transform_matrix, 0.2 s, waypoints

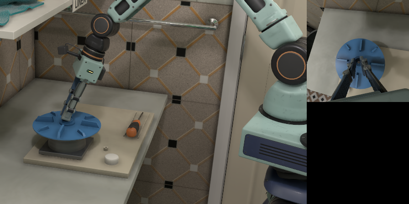R 622 165 138, 28 25 -93, 68 -73 1, 17. Base. Camera -206 1276 752, 41 -83 -38, -88 -47 7
matrix: 0.674 0.684 0.278 0.622 0.637 -0.729 0.249 0.165 0.373 0.009 -0.928 0.138; gripper: 0.017
base: 0.000 0.000 0.000

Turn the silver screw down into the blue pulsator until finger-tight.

matrix: 0.383 0.910 0.157 0.623 0.844 -0.414 0.342 0.165 0.376 0.001 -0.926 0.137
